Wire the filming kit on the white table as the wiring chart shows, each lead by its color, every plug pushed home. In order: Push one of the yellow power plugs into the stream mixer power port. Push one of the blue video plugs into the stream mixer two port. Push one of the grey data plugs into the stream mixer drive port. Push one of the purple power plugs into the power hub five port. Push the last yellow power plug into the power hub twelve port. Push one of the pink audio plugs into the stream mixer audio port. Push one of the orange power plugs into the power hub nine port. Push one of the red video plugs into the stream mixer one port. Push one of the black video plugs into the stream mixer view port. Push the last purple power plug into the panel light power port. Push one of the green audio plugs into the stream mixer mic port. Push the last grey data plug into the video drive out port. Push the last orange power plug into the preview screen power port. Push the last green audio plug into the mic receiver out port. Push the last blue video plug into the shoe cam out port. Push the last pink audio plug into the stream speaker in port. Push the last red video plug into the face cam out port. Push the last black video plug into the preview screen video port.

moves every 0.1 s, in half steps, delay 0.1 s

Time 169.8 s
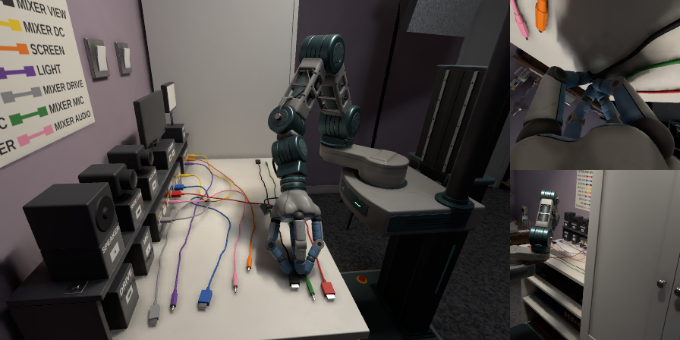C524 R526601355505574433600494501017t500475657i507500658m500511660r495500657e545498437

R500476500t500524487i465500471m500460469r534500472
R500460500t500519491i472500480m500467478r527500481
R500460500t500518492i473500481m500469479r526500482
hold
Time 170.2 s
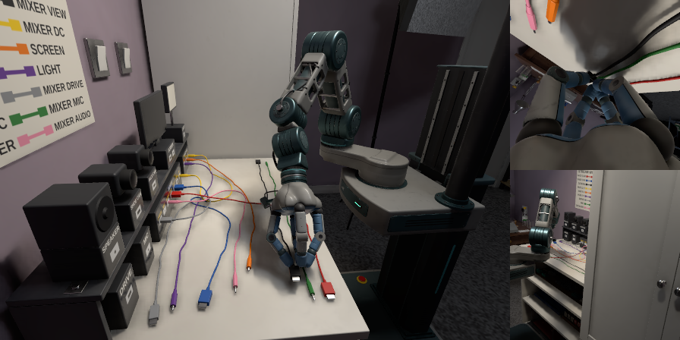C524 R526595355505574433600494501018t500475657i507500658m500511660r494500658e547496440

hold
hold
hold
R489468508500512500500
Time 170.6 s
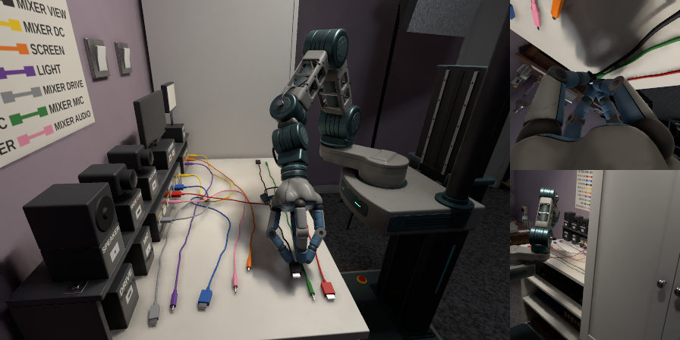C524 R526593355505574433600494501018t500475657i507500658m500511660r494500658e548495441

R475438515500522500500
R467434524500530500500t500520491i470500479m500466476r529500479
R460448528502536501500t500523487i466500473m500461470r533500473
R456454528502538501500t500527485i461500468m500457465r538500468
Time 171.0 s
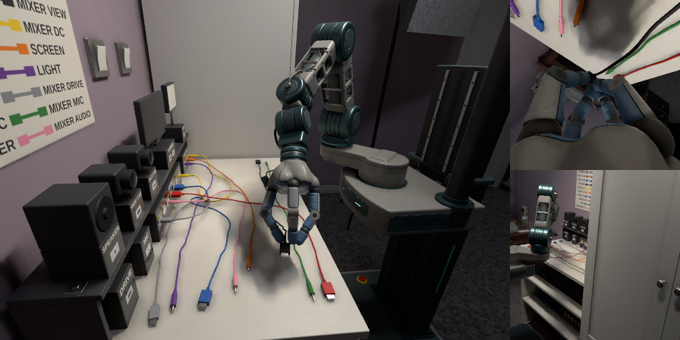C524 R520583359494574433599494484018t500475657i507500658m500511660r494500658e553490447

R458454529500538500500t500530482i458500462m500453459r541500462
R455456530500540500500t500533480i454500456m500450453r544500457
R455456530500540500500t500536476i452500449m500447446r547500450
R456454528503538499500i452500450r547500451
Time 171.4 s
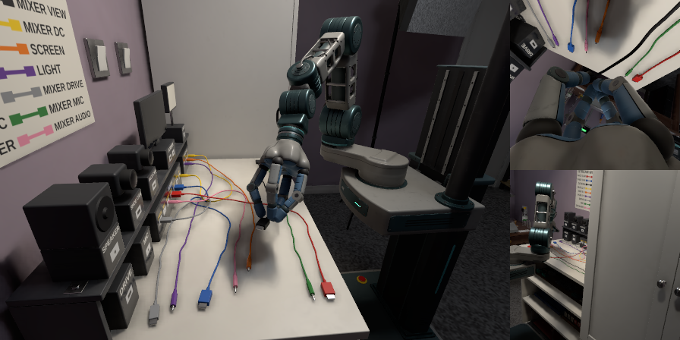C524 R510573365475574438590494456017t500475657i507500658m500511660r495500657e561486454

R456454528502538501500
R456456528500538500500
R457458531500538500500
R455472549502538501500
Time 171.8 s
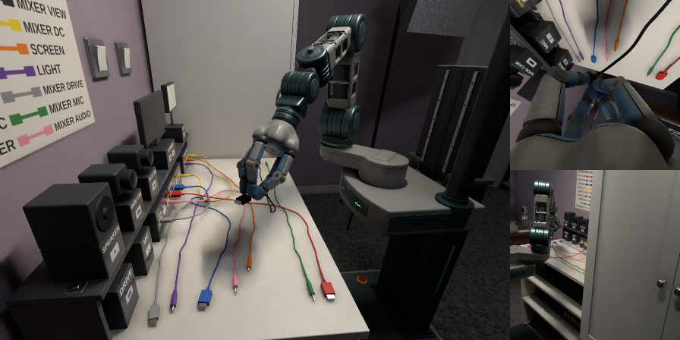C524 R500563372459575447574494433017t500475657i507500658m500511660r495500657e565484458

R454488574502536501500
R457502592500532500500
R459508600500530500500t500534478i453500453m500449450r545500454
R461512601502530501500t500529483i458500463m500454460r540500464
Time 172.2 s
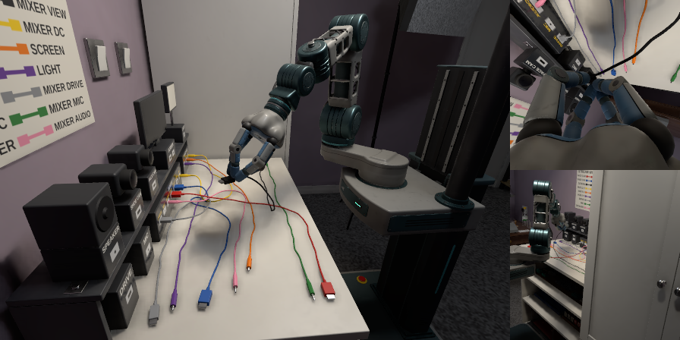C524 R491561388448575459555494417017t500475657i507500658m500511660r495500657e568483463

R461512601502528501500t500524487i465500472m500460469r534500473
R461512601500528500500t500519491i472500480m500467478r527500481
R459512602500528500500t500518492i473500481m500469479r526500482
R459512600500530500500
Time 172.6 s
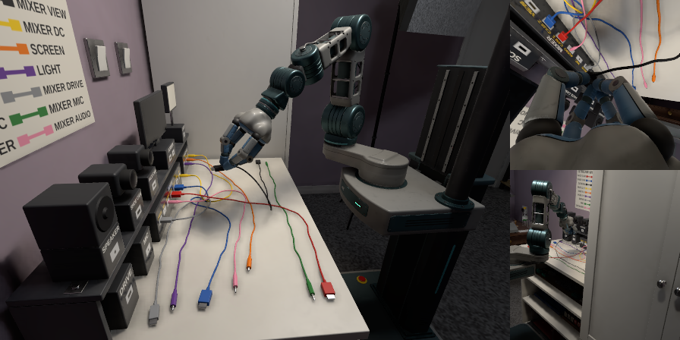C524 R482564410440575471537494407018t500475657i507500658m500511660r494500658e571483468

R459514600502530501500m500468478
R458518598502528501500
R456528590500524500500
R451552567500516500500e459518494
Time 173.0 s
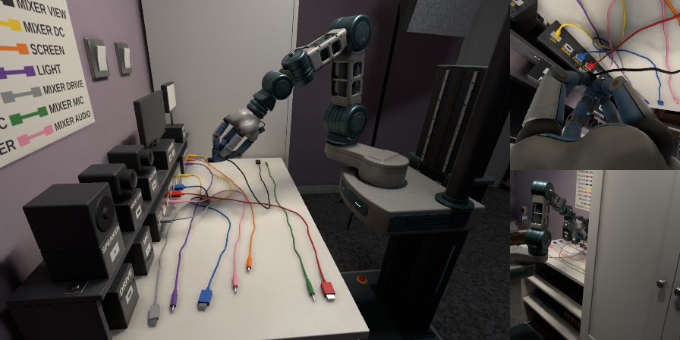C524 R473567432436575485517494402018t500475657i507500658m500511660r494500658e571483470

R446576543500508500500t500520491i470500479m500466476r529500479
R442588526t500523488i465500473m500461470r533500474
R436584514t500527485i461500467m500457464r538500468
R434564504t500530482i458500461m500453458r541500462
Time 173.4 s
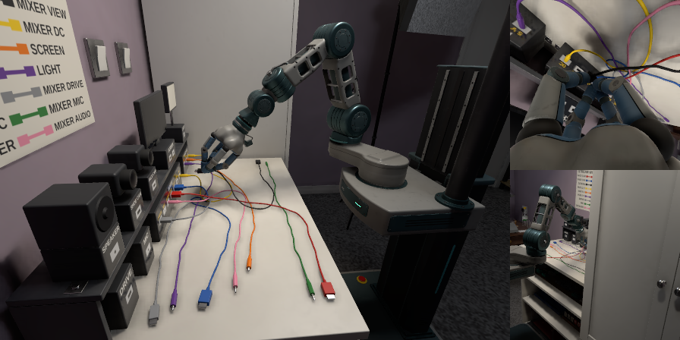C524 R461583441435575488511494401018t500475657i507500658m500511660r494500657e559488467

R435538498t500533479i454500455m500450452r544500456
R450518494t500536476i452500449m500447446r547500450
R468504494i452500450r547500451
R482498496
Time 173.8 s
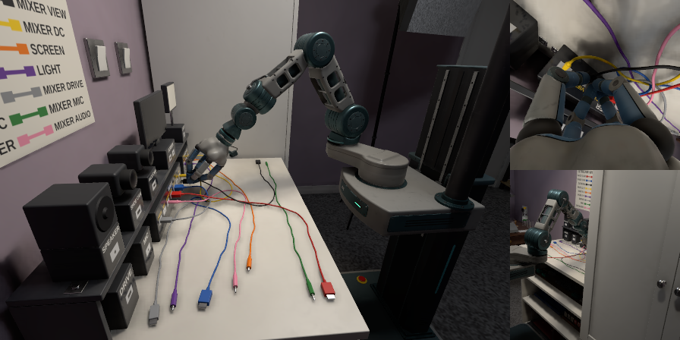C524 R449591441435575488511494401017t500475657i507500658m500511660r495500657e544495464

R489498495t500532480i456500458m500452455r542500459
R489498495t500527485i461500467m500457464r537500468
R490498498t500522489i468500476m500464473r530500477
R487498499t500520490i470500478m500466476r528500479
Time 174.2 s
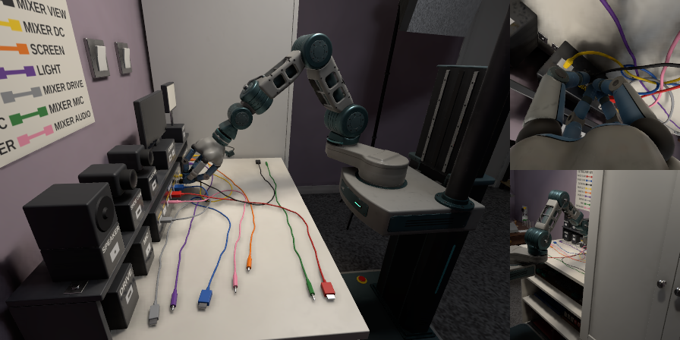C524 R446591440435575488511494401017t500475657i507500658m500511660r495500657e542496463

R486498498t500523488i466500473m500461470r533500474
Rt500527485i461500467m500457464r537500468
Rt500530483i457500462m500453459r541500463
R490498498t500533480i454500456m500450453r544500457
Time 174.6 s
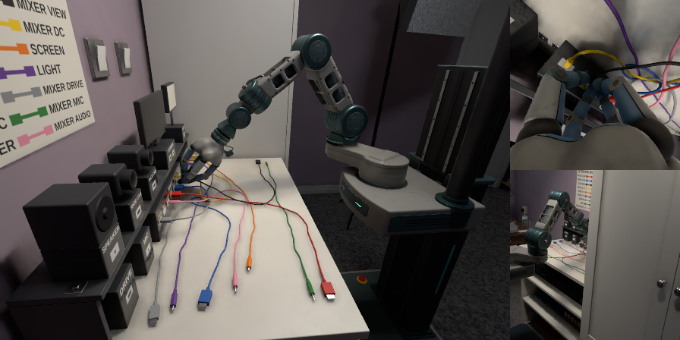C524 R446591440436576489511494401017t500475657i507500658m500511660r495500657e542496463

Rt500536476i451500449m500447446r547500451
hold
R488498497
R484498497
R482498496
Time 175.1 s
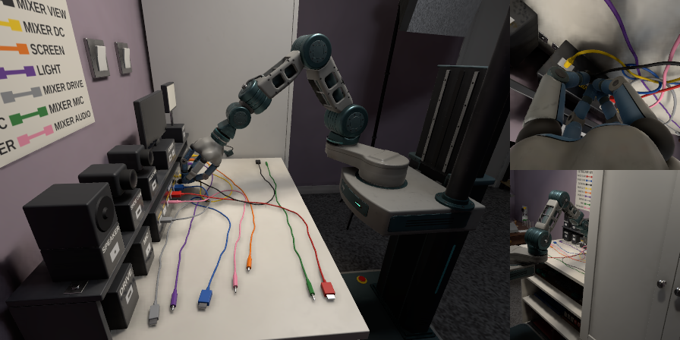C524 R446591440436576489511494401017t500475657i507500658m500511660r495500657e541496463

R480496495
R480498495
R480496495
hold
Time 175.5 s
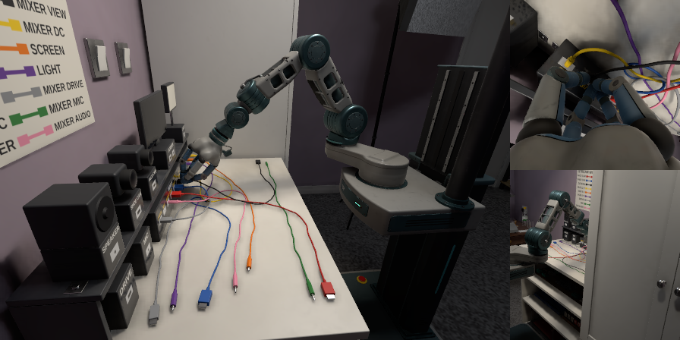C524 R445591440436576489510494401017t500475657i507500658m500511660r495500657e540496463

R479496497
R486496498
R494498499
R497500501
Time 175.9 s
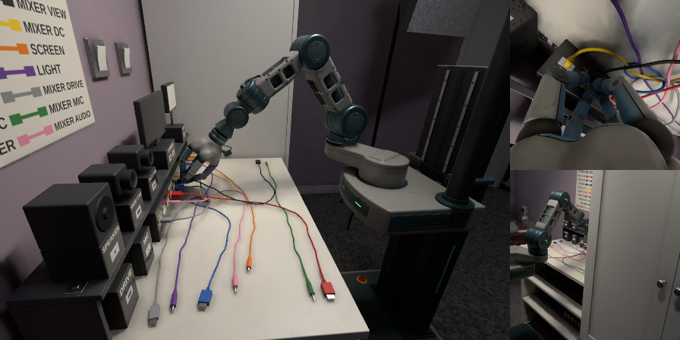C524 R445591440436576489510494401017t500475657i507500658m500511660r495500657e540497463

hold
hold
Rt500518490i466500472m500462470r532500473
Rt500486500i498500497m500499498r500500498
Rt500481499
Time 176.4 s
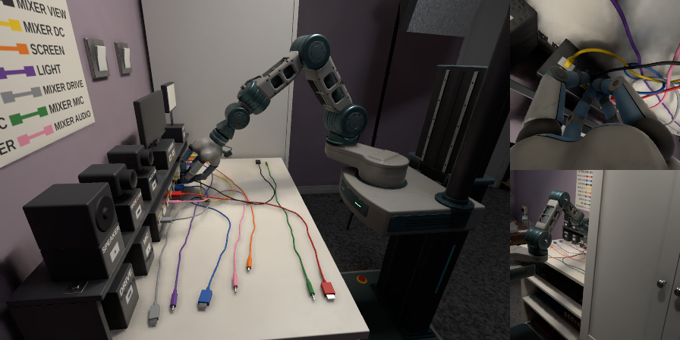C524 R445591440435575488511494401017t500475657i507500658m500511660r495500657e541496463

Rt500479500
Rt500496501r502500498
Rt500508501
Rt500511501
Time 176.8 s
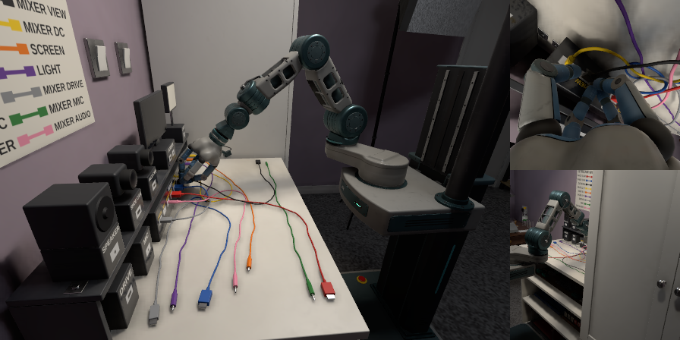C524 R444590440435575488511494401039t500456656i509500657m500514660r492500656e541496463

hold
hold
hold
hold
R511490501
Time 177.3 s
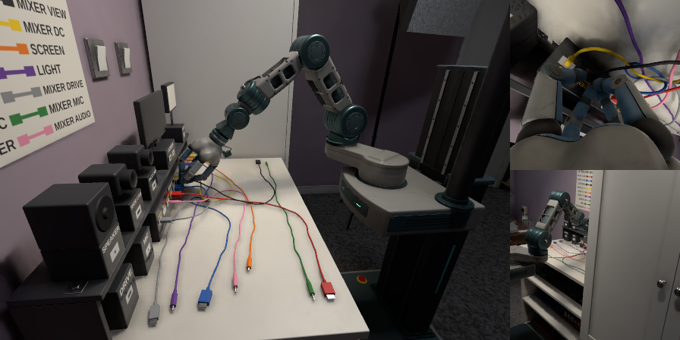C524 R444591440435575488511494401028t500467657i509500657m500514660r492500656e541496463

R523478498501500498500
R546464486500498496500
R561460469500492496500
R549474439498482495500
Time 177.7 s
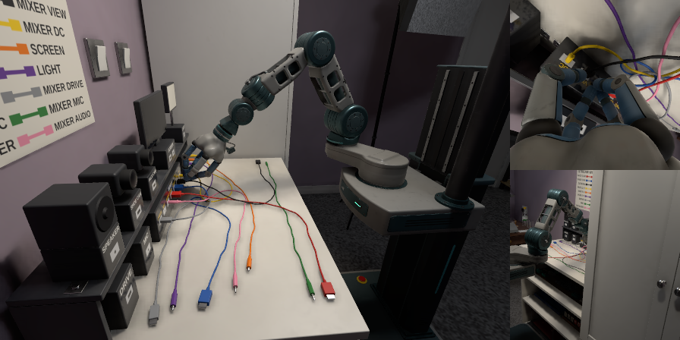C524 R449586439436576488512494401028t500467657i509500657m500514660r492500656e546493464

R524490412495476491500
R509498396495472487500
R508498393497470488500e478516476
R509496396496470489500e473518474
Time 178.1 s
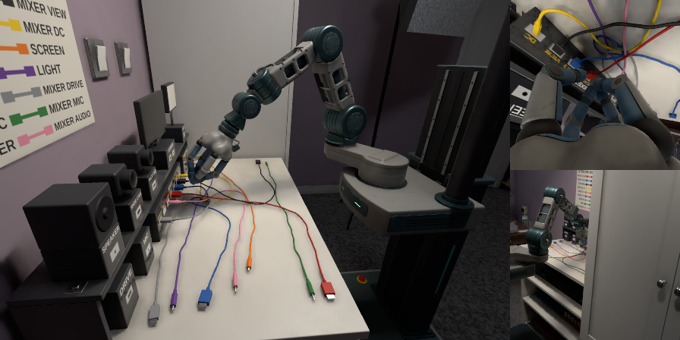C524 R456583422443579477526490404028t500467657i509500657m500514660r492500656e548491461

R508496398494470489500
R506498394494472489500
R507498395496472489500
R509496396495470491500
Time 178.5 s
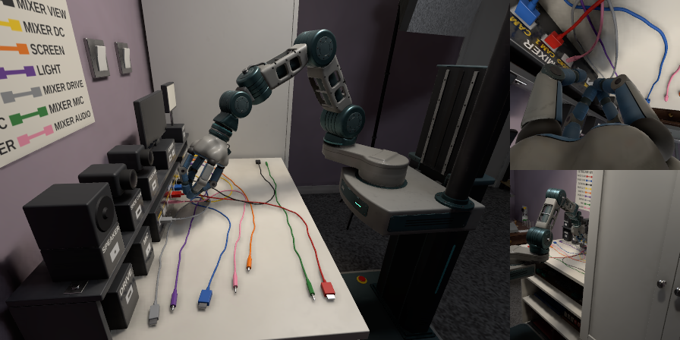C524 R458582399457582463545485412028t500467657i509500657m500514660r492500656e542494455

R507498395494470490500
R507498395494472489500
R507498395496472489500
R507498395495472491500
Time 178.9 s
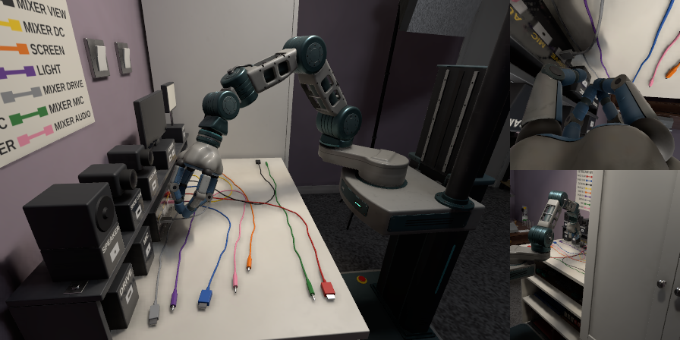C524 R461582377472584453561478424028t500467657i509500657m500514660r492500656e533499445

R507498395494472490500
R507498395494472489500
R507502397494472489500
R506520408495476491500
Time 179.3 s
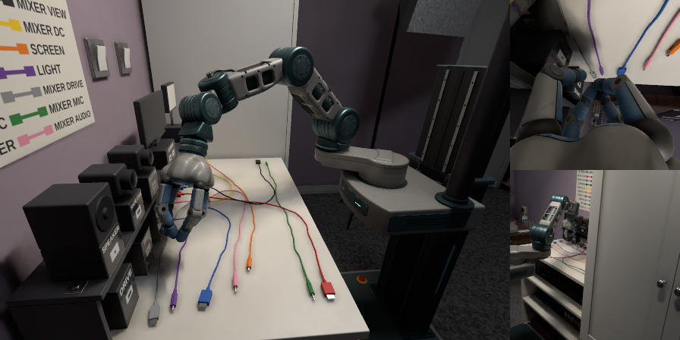C524 R463581354489584447574471439028t500467657i509500657m500514660r492500656e522507431

R504536427496482494500
R503528457
hold
hold
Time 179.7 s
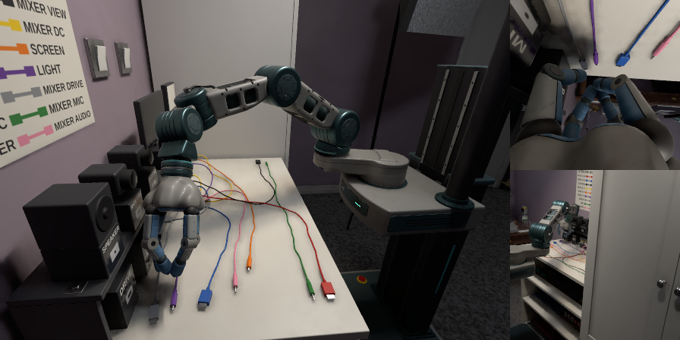C524 R464587338501583445579466450028t500467657i509500657m500514660r492500656e514517419

hold
hold
Rt500517500i507500500m500502498r492500501
hold
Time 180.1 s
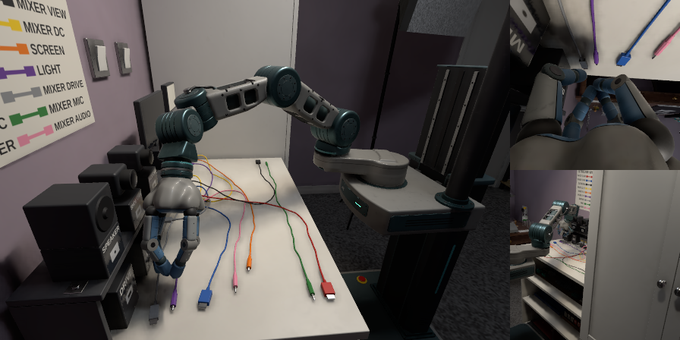C524 R464587338500583444579466450028t500467657i509500657m500514660r492500656e514516419

Ri506500501
Rr497500501
hold
hold
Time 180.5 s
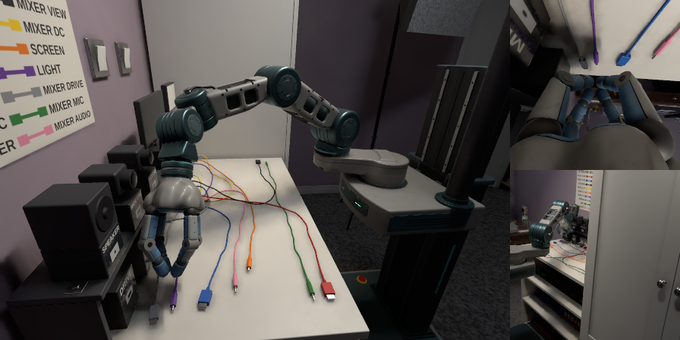C524 R464586338500583444579466450013t500484657i516500658m500516658r484500658e514516419

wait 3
R498538499500492500500
R499572497500488500500
R497568496500490500500
R498536499
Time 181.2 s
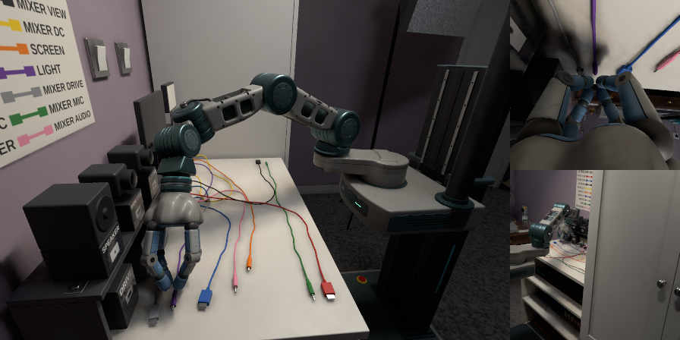C524 R464596338504583444582466454013t500484657i516500658m500516658r484500658e512521418

R499520502
R499520502
R499514502
hold
